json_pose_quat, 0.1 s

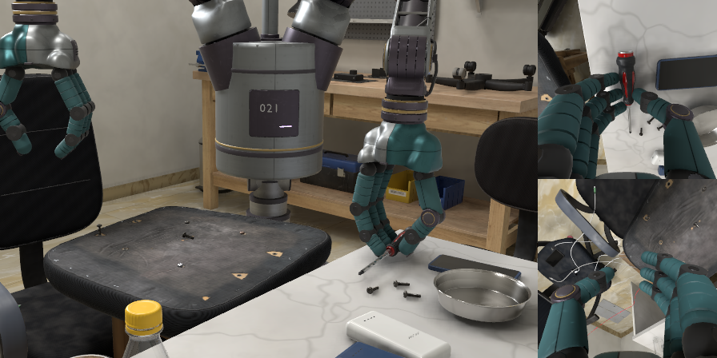R 748 -522 206, 0 0 -100, 3 100 0, 56, tips 0 -43 232, 37 41 235, 0 41 235, -37 41 235. L 910 170 43, 0 0 -100, 70 72 0, 18, tips 0 25 231, 37 -28 234, 0 -21 234, -37 -13 234. Camera 2074 -178 461, -97 8 -25, 8 100 1
{"right": {"position": [0.748, -0.522, 0.206], "rotation": [0.002, -0.016, -1.000, -0.002], "gripper": 0.056, "thumb": [0.000, -0.043, 0.232], "index": [0.037, 0.041, 0.235], "middle": [0.000, 0.041, 0.235], "ring": [-0.037, 0.041, 0.235]}, "left": {"position": [0.910, 0.170, 0.043], "rotation": [0.003, 0.377, 0.926, -0.001], "gripper": 0.018, "thumb": [0.000, 0.025, 0.231], "index": [0.037, -0.028, 0.234], "middle": [0.000, -0.021, 0.234], "ring": [-0.037, -0.013, 0.234]}}

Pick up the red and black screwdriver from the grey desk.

{"right": {"position": [0.751, -0.510, 0.215], "rotation": [-0.001, -0.094, -0.996, 0.000]}, "left": {"position": [0.906, 0.161, 0.084], "rotation": [0.025, 0.347, 0.936, -0.044], "gripper": 0.003, "thumb": [0.000, 0.013, 0.227], "index": [0.037, -0.020, 0.232], "middle": [0.000, -0.014, 0.231], "ring": [-0.037, -0.007, 0.232]}}
